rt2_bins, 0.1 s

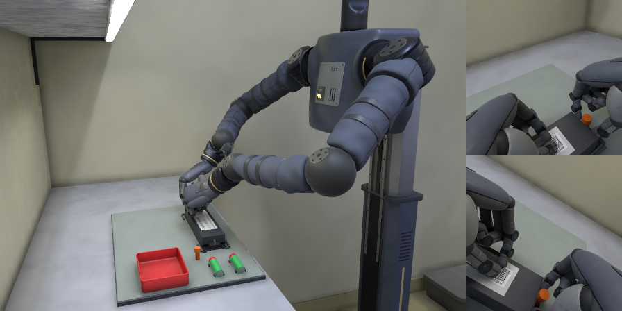R 470 -189 44, 4 17 -98, 100 -1 4, 12, tips 15 28 125, 15 66 125, 7 44 75, -10 40 66, -21 39 59. L 476 -110 56, -12 -50 -86, -96 27 -2, 0, tips 19 -40 122, 17 -55 123, 7 -44 67, -10 -41 59, -21 -40 54. Base. Camera 715 955 477, -30 -92 -23, -95 31 -1

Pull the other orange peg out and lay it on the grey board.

0 128 128 128 128 128 128 243 128 129 128 128 127 128 128 128 128 128 128 128 128 128 128 128 128 128 128 128 128 242 128 129 128 128 128 128 128 128 128 128 128 129 128 128 129 128 128 128
